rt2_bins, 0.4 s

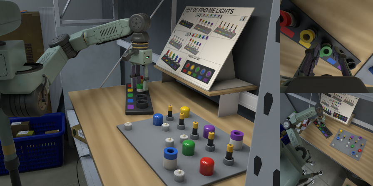R 632 160 59, 0 0 -100, 50 -87 0, 43. Base. Camera 426 -828 376, 19 92 -33, 98 -20 -1

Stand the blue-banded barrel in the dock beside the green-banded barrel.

0 127 100 159 128 128 128 164 128 128 128
